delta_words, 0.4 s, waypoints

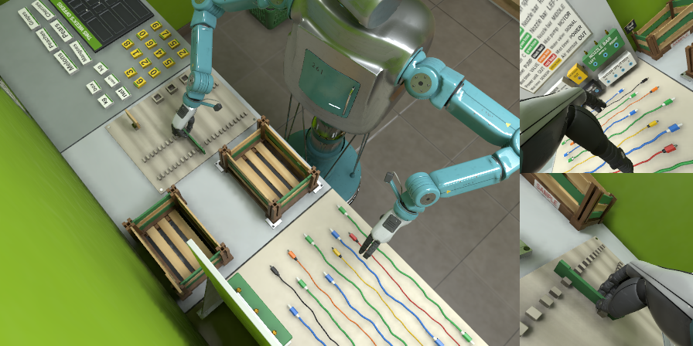R -258 1448 755, 0 100 0, -75 0 -66, 1, tips 15 39 124, 25 55 126, 6 55 125. L 334 1257 321, 0 100 0, 63 0 77, 96, tips 15 12 123, 21 -106 124, 4 -106 125. Base. Camera 1476, 0 92 38, 100 0 0

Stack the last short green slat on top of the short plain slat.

R right 5 up 30 near 5 close 1t502516494i498492497m499493497 L left 1 up 1 B499500500
